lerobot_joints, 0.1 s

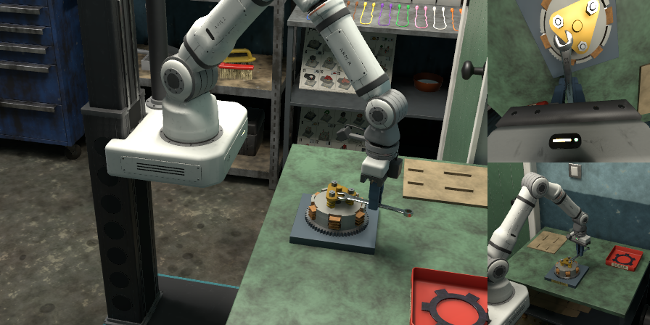R joints 23 35 105 0 41 -9, 548 -205 106, 0 0 -100, 24 97 0, 13. Torso joints 509. Base. Camera 555 -1464 890, -20 85 -49, 97 24 1
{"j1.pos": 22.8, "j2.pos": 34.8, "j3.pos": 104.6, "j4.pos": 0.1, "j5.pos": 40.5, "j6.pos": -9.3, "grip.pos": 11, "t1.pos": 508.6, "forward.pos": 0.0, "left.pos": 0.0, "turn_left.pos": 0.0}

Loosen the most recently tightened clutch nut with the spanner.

{"j1.pos": 22.9, "j2.pos": 34.6, "j3.pos": 105.0, "j4.pos": 0.2, "j5.pos": 40.3, "j6.pos": -9.1, "grip.pos": 0, "t1.pos": 508.6, "forward.pos": -0.1, "left.pos": 0.0, "turn_left.pos": 0.0}
